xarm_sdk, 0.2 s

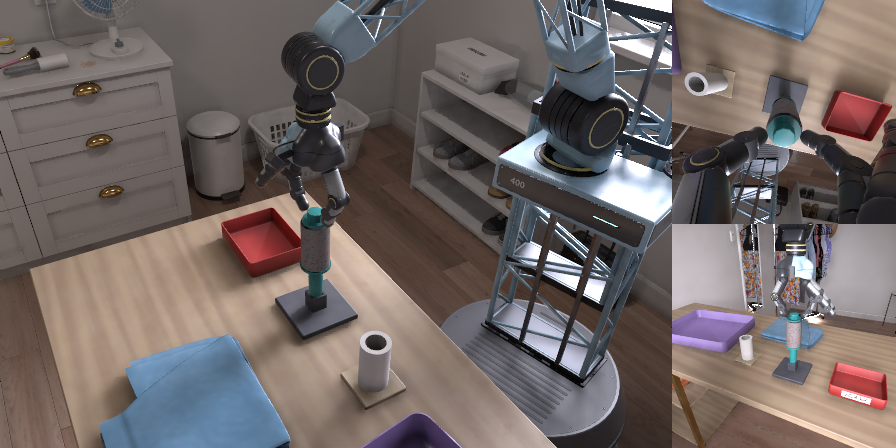R 645 -213 264, -1 0 -100, -4 -100 0, 44, tips 0 -34 176, 30 124 157, 0 33 178, -30 125 157. Camera 1285 475 907, -58 -57 -59, -71 70 1
arm.set_servo_cartesian([645.2, -212.6, 263.6, -179.8, 0.4, -2.5])
arm.set_gripper_position(244)
arm.move_thumb(0.0, -34.4, 175.7)
arm.move_index(30.3, 124.4, 157.0)
arm.move_middle(0.0, 32.7, 178.3)
arm.move_ring(-30.3, 125.0, 156.7)

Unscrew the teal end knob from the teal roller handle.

arm.set_servo_cartesian([644.6, -211.9, 263.5, -180.2, 0.7, -24.5])
arm.move_thumb(0.0, -34.0, 175.7)
arm.move_middle(0.0, 33.2, 178.4)
arm.move_ring(-30.3, 125.2, 156.3)
